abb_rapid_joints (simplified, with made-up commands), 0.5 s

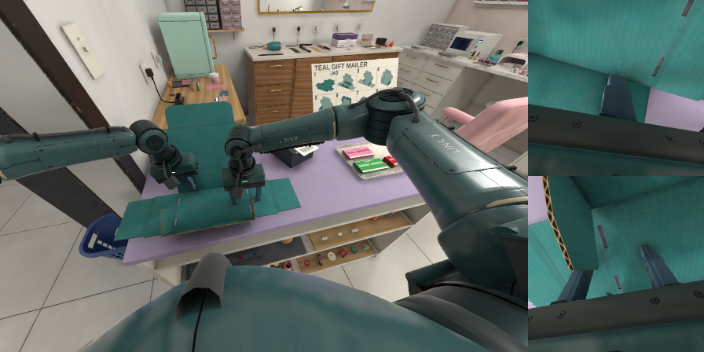R joints 90 21 -105 95 -91 75 -102, 443 -49 15, 0 0 -100, 7 100 0, 65. L joints 95 32 -108 90 93 -63 55, 519 112 34, 12 -15 -98, 6 99 -15, 0. Torso joints 328. Base. Head -14 46. Camera 106 -20 458, 68 -17 -72, -25 -97 0
T_ROB_R: MoveAbsJ [90.1,21.3,-104.7,95.4,-91.5,75.3,-101.8], v10, fine, tool0;
T_ROB_R: g_MoveTo 64.7;
T_ROB_L: MoveAbsJ [94.6,32.0,-108.5,90.5,93.1,-62.9,54.7], v10, fine, tool0;
T_ROB_L: g_MoveTo 0.0;
Set_torso [328.1];
Set_base [0.0,0.0,0.0];
Set_head [-14.4,45.7];

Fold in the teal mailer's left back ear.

T_ROB_R: MoveAbsJ [89.6,21.4,-104.9,95.2,-91.7,74.7,-102.1], v10, fine, tool0;
T_ROB_R: g_MoveTo 64.5;
T_ROB_L: MoveAbsJ [98.9,31.1,-106.0,86.0,101.8,-70.6,49.0], v100, fine, tool0;
Set_base [-0.1,0.0,0.0];
